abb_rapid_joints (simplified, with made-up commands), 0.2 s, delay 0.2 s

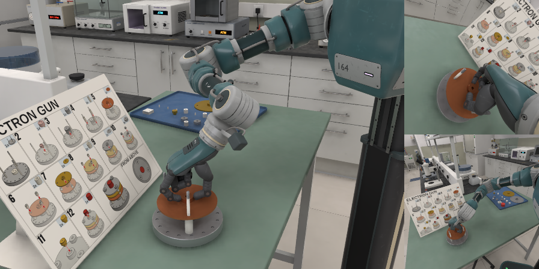R joints 66 25 -85 105 31 -95 96, 532 5 62, 0 1 -100, 95 -31 -1, 14, tips 18 27 107, 18 67 109, 6 45 63, -10 43 56, -22 42 51. Torso joints 750. Base. Camera 805 635 523, -40 -82 -41, -90 44 -1
MoveAbsJ [65.8,24.6,-84.7,105.5,30.9,-94.9,96.2], v10, fine, tool0;
g_MoveTo 13.6;
Set_thumb [18.1,27.4,106.9];
Set_index [18.1,67.1,109.0];
Set_middle [6.1,44.7,62.8];
Set_ring [-10.3,42.8,55.6];
Set_little [-22.1,42.0,51.0];
Set_torso [750.1];
Set_base [0.0,0.0,0.0];

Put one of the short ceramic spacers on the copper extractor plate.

MoveAbsJ [65.9,24.8,-84.6,105.6,31.1,-95.0,96.0], v10, fine, tool0;
g_MoveTo 19.1;
Set_thumb [17.6,22.8,107.0];
Set_index [17.6,71.6,108.0];
Set_middle [6.1,44.0,69.9];
Set_ring [-10.2,40.8,61.2];
Set_little [-21.7,40.1,56.6];
Set_base [0.1,0.0,0.0];
